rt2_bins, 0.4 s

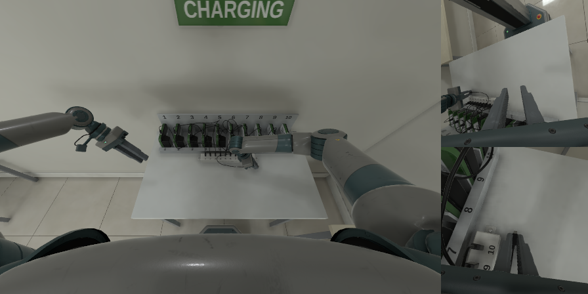R 521 -205 20, 2 -50 -86, -100 -5 0, 11. L 457 353 219, -15 -55 -82, 0 83 -55, 28. Base. Head 0 56. Camera 127 2 805, 56 0 -83, 0 -100 0

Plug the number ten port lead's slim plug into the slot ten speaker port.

0 130 127 167 124 100 87 255 128 128 128 128 128 128 199 128 128 128 128 128
